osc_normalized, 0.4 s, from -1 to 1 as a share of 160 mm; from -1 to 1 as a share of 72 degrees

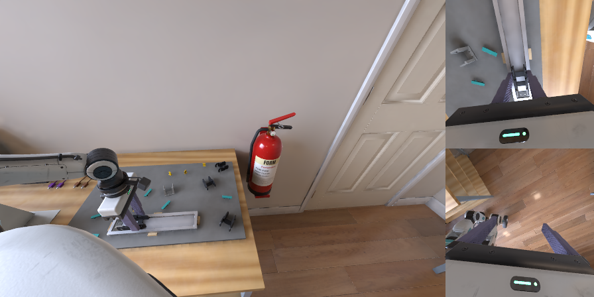R 341 -378 294, 0 0 -100, 0 -100 0, 128. L 232 436 43, 0 0 -100, -81 -58 0, 39. Base. Head 31 37. Camera 144 45 559, 68 42 -60, 52 -85 0

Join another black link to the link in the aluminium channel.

[0.000, 0.000, 0.000, 0.000, 0.000, 0.000, -1.00, 0.000, 0.000, -0.035, 0.000, 0.000, 0.000, 0.15, 0.000, 0.000, 0.000, 0.000, 0.000]
